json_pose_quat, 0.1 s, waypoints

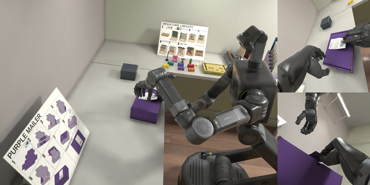R 525 40 885, 96 -13 -26, 26 0 97, 0, tips 15 39 124, 21 50 126, 4 52 124, -12 46 121, -28 49 109. L 581 168 943, 0 -1 -100, -62 79 0, 42, tips 15 -18 124, 21 -75 126, 4 -76 125, -12 -76 122, -27 -78 109. Base. Camera 463 1190 1658, 13 -82 -56, -97 -21 9
{"right": {"position": [0.525, 0.040, 0.885], "rotation": [0.466, 0.588, 0.532, 0.393], "gripper": 0.000, "thumb": [0.015, 0.039, 0.124], "index": [0.021, 0.050, 0.126], "middle": [0.004, 0.052, 0.124], "ring": [-0.012, 0.046, 0.121], "little": [-0.028, 0.049, 0.109]}, "left": {"position": [0.581, 0.168, 0.943], "rotation": [0.001, 0.327, -0.945, 0.003], "gripper": 0.042, "thumb": [0.015, -0.018, 0.124], "index": [0.021, -0.075, 0.126], "middle": [0.004, -0.076, 0.125], "ring": [-0.012, -0.076, 0.122], "little": [-0.027, -0.078, 0.109]}, "base": [0.000, 0.000, 0.000]}

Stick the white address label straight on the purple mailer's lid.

{"right": {"position": [0.523, 0.039, 0.885], "rotation": [0.462, 0.583, 0.538, 0.396], "thumb": [0.016, 0.046, 0.121], "index": [0.020, 0.045, 0.124], "middle": [0.004, 0.050, 0.124], "ring": [-0.012, 0.046, 0.120], "little": [-0.028, 0.050, 0.109]}, "left": {"position": [0.578, 0.135, 0.931], "rotation": [0.002, 0.266, -0.964, -0.018], "gripper": 0.043, "index": [0.021, -0.076, 0.126]}}
